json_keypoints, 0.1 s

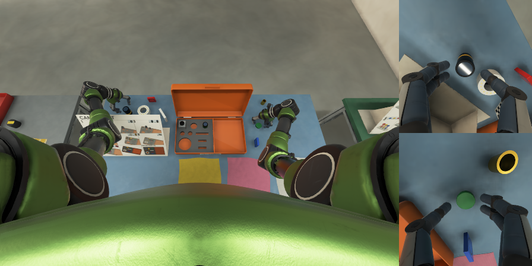R 506 -396 34, 0 -2 -100, -25 -97 2, 53, tips 0 -36 146, 12 35 147, -12 35 147. L 604 491 85, 0 0 -100, 66 -75 0, 57, tips 0 37 146, 12 -37 147, -12 -37 146. Base. Head 0 69. Camera 91 0 939, 36 0 -93, 0 -100 0
{"right": {"points": [506.4, -394.5, 153.7, 514.8, -360.7, 33.1, 496.8, -431.9, 34.3], "thumb": [0.0, -35.6, 145.7], "index": [11.5, 35.0, 146.6], "middle": [-11.5, 35.0, 146.8]}, "left": {"points": [603.7, 490.8, 205.1, 629.1, 462.0, 85.0, 578.2, 520.0, 85.1], "thumb": [0.0, 37.2, 145.6], "index": [11.5, -36.8, 146.5], "middle": [-11.5, -37.2, 146.3]}, "base": [0.0, 0.0, 0.000], "head": [0.000, 1.199]}

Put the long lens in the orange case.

{"right": {"points": [506.3, -393.9, 138.8, 514.8, -360.7, 18.1, 496.9, -431.5, 19.5], "thumb": [0.0, -35.4, 145.6], "index": [11.5, 34.6, 146.6], "middle": [-11.5, 34.5, 146.8]}, "left": {"points": [602.1, 490.7, 186.9, 628.9, 460.4, 67.3, 577.2, 519.3, 66.5], "thumb": [0.0, 39.0, 145.6], "index": [11.5, -36.4, 146.5], "middle": [-11.5, -36.8, 146.2]}, "base": [0.0, 0.1, 0.000], "head": [0.000, 1.197]}
